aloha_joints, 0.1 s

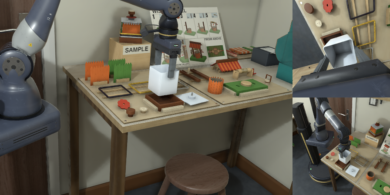R joints 40 35 71 1 74 -16, 445 -317 119, 0 1 -100, 40 92 1, 79. Torso joints 444. Base. Camera -542 -953 507, 75 53 -39, 60 -79 7
[0.693, 0.616, 1.245, 0.009, 1.284, -0.286, 0.72, 0.444, 0.000, 0.000, 0.000]

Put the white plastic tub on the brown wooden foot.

[0.740, 0.621, 1.241, 0.004, 1.283, -0.332, 0.63, 0.444, 0.000, 0.000, 0.000]
